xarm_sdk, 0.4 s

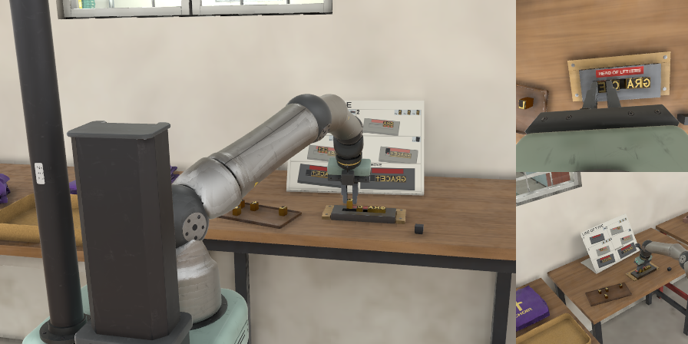R 789 -212 54, 34 0 -94, 0 -100 0, 15. Base. Camera -883 -385 608, 93 24 -27, 24 -97 -3
arm.set_servo_cartesian([788.7, -212.3, 54.3, -179.9, -20.0, 0.1])
arm.set_gripper_position(116)
base.move(0.0, 0.0, 0.0)

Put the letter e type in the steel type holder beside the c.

arm.set_servo_cartesian([786.8, -210.4, 46.8, -180.0, -20.0, 0.1])
arm.set_gripper_position(0)
base.move(0.2, 0.0, 0.0)
